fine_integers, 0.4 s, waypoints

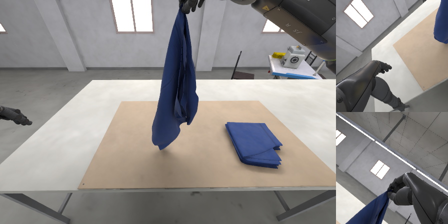R 564 -50 664, 74 20 -64, 62 17 77, 0, tips 18 47 123, 23 61 126, 6 43 124, -12 47 122, -28 49 109. L 320 458 377, 0 0 -100, -100 0 0, 96, tips 15 12 123, 21 -106 124, 4 -106 125, -13 -107 122, -28 -104 102. Base. Head 0 38. Camera 81 2 654, 78 0 -62, 0 -100 0
56354,-5005,66423,14875,19600,9118,0,1757,4733,12298,2336,6078,12614,648,4296,12379,-1237,4736,12200,-2768,4887,10930,32010,45828,37709,-22202,22218,-98,9600,1503,1199,12308,2111,-10566,12423,396,-10620,12530,-1255,-10691,12154,-2815,-10436,10223,0,0,0,-7,6609

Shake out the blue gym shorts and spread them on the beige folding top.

56500,-5050,69418,14875,19590,9124,13,1949,7400,10811,2021,4122,11844,453,3826,12071,-1237,4732,12201,-2752,4964,10928,32084,45879,40730,-22200,22216,-100,9600,1501,1199,12308,2111,-10566,12423,395,-10620,12530,-1256,-10691,12154,-2815,-10436,10223,-3,-3,1,-13,6604
